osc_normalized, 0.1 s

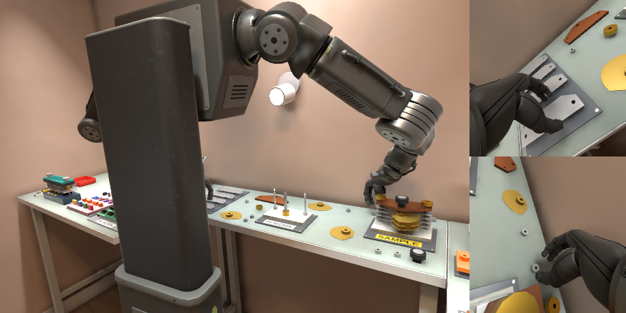R 503 -363 41, 0 0 -100, 80 60 0, 26, tips 13 20 104, 20 59 105, 5 59 105, -8 34 56, -18 33 50. L 375 241 36, -1 -7 -100, -99 17 0, 44, tips 13 -11 105, 20 -68 106, 6 -67 105, -8 -34 55, -18 -33 50. Base. Camera -497 -403 425, 85 48 -20, 47 -88 -8

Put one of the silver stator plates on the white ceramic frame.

[0.000, 0.000, 0.000, 0.000, 0.000, 0.000, 0.36, 0.000, 0.000, 0.000, 0.000, 0.000, 0.000, 0.000, 0.000, 0.000, 0.000, 0.000, 0.000, 0.000, 0.000, 0.000, 0.000, 0.000, 0.000, 0.000, 0.000, 0.000, -0.30, 0.003, 0.041, -0.003, -0.010, -0.041, -0.007, -0.001, 0.065, -0.090, 0.000, 0.000, 0.000, 0.000, 0.000, 0.000, 0.000, 0.000, 0.000]
